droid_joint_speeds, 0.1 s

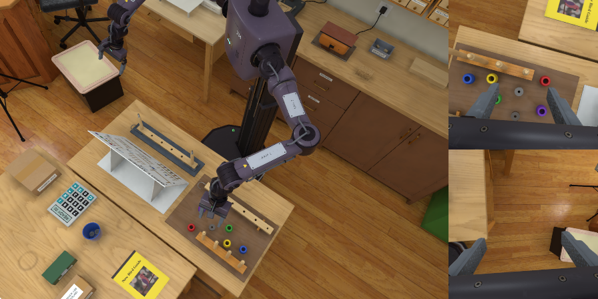R joints 96 45 -108 81 -62 -7 -92, 633 -282 1112, 34 -3 -94, 57 -79 24, 110. L joints 54 87 -64 88 -66 -15 -49, 457 590 1095, 25 24 -94, 68 -73 -1, 70. Torso joints 922. Base. Camera 641 887 2326, -25 -40 -88, -92 38 9

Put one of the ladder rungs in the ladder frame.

[0.00, 0.02, 0.00, 0.02, 0.00, 0.00, 0.00, 0.00, 0.01, -0.25, 0.02, -0.40, 0.03, 0.00, -0.21, 0.63, 0.001, 0.000, 0.000, 0.00]
